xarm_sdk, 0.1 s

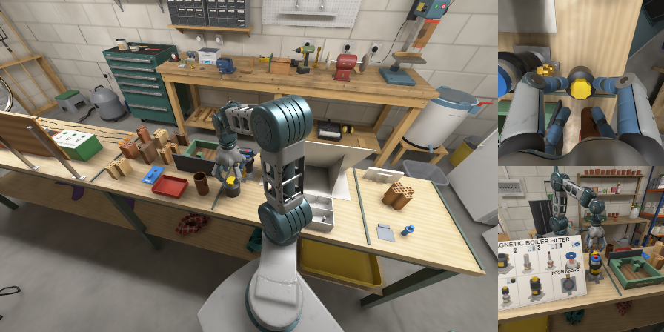R 500 -123 117, 0 0 -100, 0 100 0, 65, tips 0 -42 157, 41 0 157, 0 42 157, -42 0 157. Base. Camera 6 118 712, 59 -40 -71, -56 -83 0
arm.set_servo_cartesian([500.2, -122.7, 116.6, 179.9, 0.0, 179.9])
arm.set_gripper_position(345)
arm.move_thumb(0.0, -42.4, 156.8)
arm.move_index(41.3, 0.0, 157.1)
arm.move_middle(0.0, 41.7, 157.3)
arm.move_ring(-42.1, 0.0, 156.9)
base.move(0.0, 0.0, 0.0)

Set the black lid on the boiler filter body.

arm.set_servo_cartesian([500.7, -122.7, 87.7, 180.0, 0.1, 179.9])
arm.set_gripper_position(323)
arm.move_thumb(0.0, -41.0, 156.8)
arm.move_index(37.6, 0.0, 156.6)
arm.move_middle(0.0, 38.0, 156.9)
arm.move_ring(-39.0, 0.0, 156.4)
